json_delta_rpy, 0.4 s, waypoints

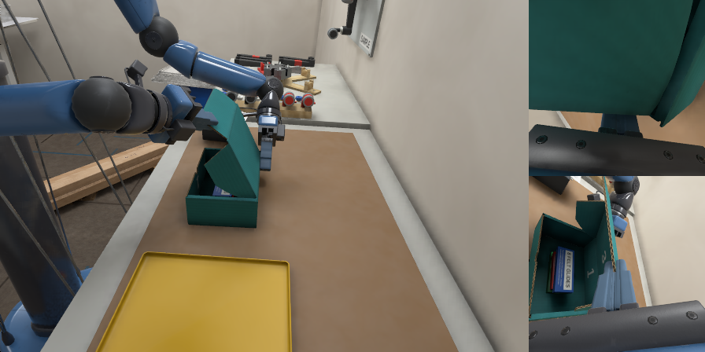R 417 -80 252, 52 76 -39, 60 0 80, 2. L 536 61 75, -1 -74 -67, 0 67 -74, 0. Base. Camera 530 -688 512, 1 85 -53, 100 3 5

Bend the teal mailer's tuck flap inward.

{"right": {"position": {"x": -16.1, "y": 1.3, "z": -29.4}, "rotation": {"roll": -0.3, "pitch": -31.6, "yaw": 0.2}, "grip": 0.00}, "left": {"position": {"x": 0.2, "y": 0.1, "z": 0.0}, "rotation": {"roll": 0.0, "pitch": 0.0, "yaw": 0.5}}, "base": {"forward": -0.1, "left": 0.2, "turn_left": 0.1}}
